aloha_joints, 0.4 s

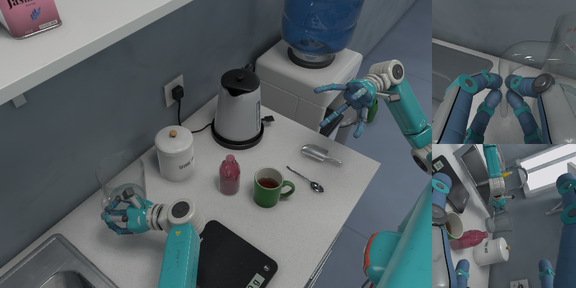R joints 15 41 22 118 121 -79 26, 373 -265 274, 19 98 -7, 90 -14 41, 126, tips 0 -73 123, 72 0 123, 0 72 123, -72 0 123. L joints 62 35 -62 82 -2 -78 -137, 690 243 119, 87 37 -32, 49 -55 68, 10, tips 0 11 122, 11 0 122, 0 -12 122, -12 0 122. Torso joints 495. Camera 192 456 877, 42 -54 -73, -78 -62 0
[1.085, 0.604, -1.079, 1.424, -0.029, -1.370, -2.390, 0.08, 0.000, 0.011, 0.122, 0.011, 0.000, 0.122, 0.000, -0.012, 0.122, -0.012, 0.000, 0.122, 0.260, 0.709, 0.375, 2.060, 2.114, -1.383, 0.459, 1.00, 0.000, -0.073, 0.123, 0.072, 0.000, 0.123, 0.000, 0.072, 0.123, -0.072, 0.000, 0.123, 0.495]

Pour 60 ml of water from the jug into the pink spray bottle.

[1.037, 0.585, -1.087, 1.648, -0.076, -1.667, -2.327, 0.00, 0.000, -0.010, 0.107, -0.018, 0.000, 0.099, -0.001, 0.019, 0.098, 0.018, 0.000, 0.099, 0.259, 0.709, 0.377, 2.060, 2.114, -1.384, 0.459, 1.00, 0.000, -0.073, 0.123, 0.072, 0.000, 0.123, 0.000, 0.072, 0.123, -0.072, 0.000, 0.123, 0.495]
